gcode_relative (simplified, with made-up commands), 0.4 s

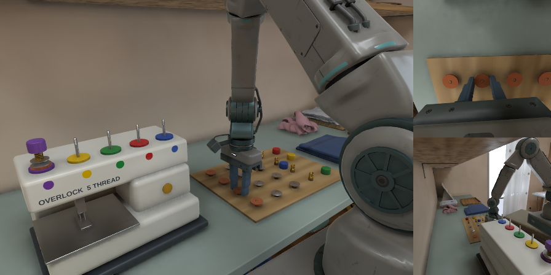R 475 -114 27, 1 1 -100, 100 8 1, 32. Base. Camera -44 329 418, 79 -51 -34, -55 -83 -2

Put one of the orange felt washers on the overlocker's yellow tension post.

G91 G1 X0.9 Y10.5 Z44.0 A0.0 B0.0 C0.0 S23.9
